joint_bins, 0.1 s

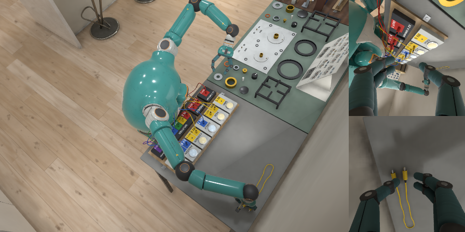R joints 78 81 -59 54 93 -89 -154, 524 -585 46, 0 0 -100, -83 56 0, 28, tips 0 -23 145, 12 22 147, -12 22 146. L joints 118 88 -93 114 -27 66 30, 375 137 199, -27 -67 -69, 96 -18 -20, 50, tips 0 34 145, 12 -33 146, -12 -33 147. Torso joints 442. Base. Camera 384 -852 1475, -17 46 -87, 98 11 -13

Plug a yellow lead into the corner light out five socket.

126 125 128 125 127 131 127 38 128 133 126 128 125 127 128 125 127 128 128 128 128 128 128 128 102 128 128 128 128 128 128 128 128 128 128 128 128 128
